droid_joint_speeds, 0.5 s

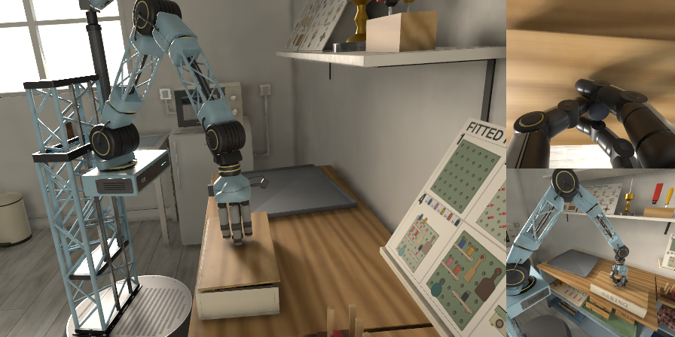R joints 21 32 -17 110 13 34 33, 584 -373 108, 6 -8 -100, 19 -98 9, 20, tips 0 -15 173, 30 -12 171, 0 29 179, -30 -11 170. Torso joints 429. Camera 790 -1322 604, -15 94 -30, 99 14 -6

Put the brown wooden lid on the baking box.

[0.03, 0.00, 0.01, 0.02, 0.01, -0.01, -0.04, 0.96, 0.000, 0.001, 0.002, 0.000, 0.000, 0.000, 0.000, 0.000, 0.000, 0.000, 0.000, 0.000, 0.000]
